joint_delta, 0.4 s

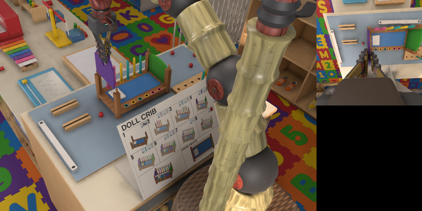R joints -4 31 16 67 0 65 -1, 738 52 306, 1 -1 -100, 9 -100 1, 6. Torso joints 231. Base. Camera -199 460 1037, 58 -42 -70, -54 -84 5

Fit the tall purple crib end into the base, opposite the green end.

R500503508505500482501494
